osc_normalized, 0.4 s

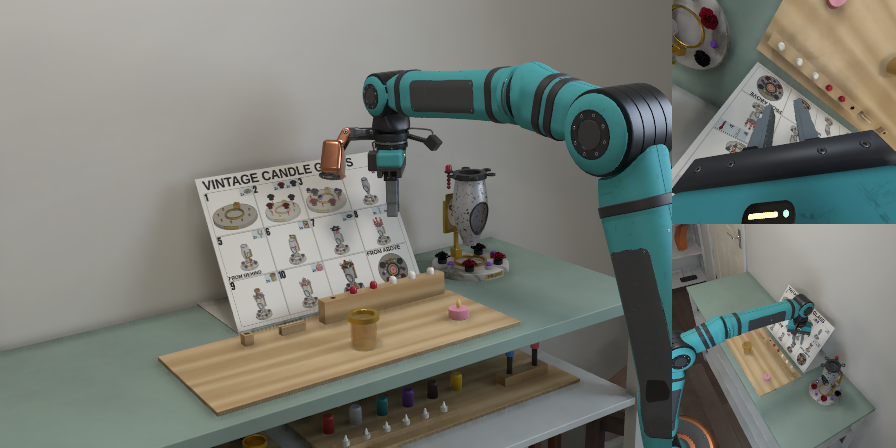R 786 137 983, 0 -1 -100, -87 49 -1, 28. Camera -759 833 1424, 90 -34 -27, -36 -93 -4

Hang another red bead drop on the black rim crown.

[-0.291, 0.462, -0.282, 0.000, 0.000, 0.000, 0.50]
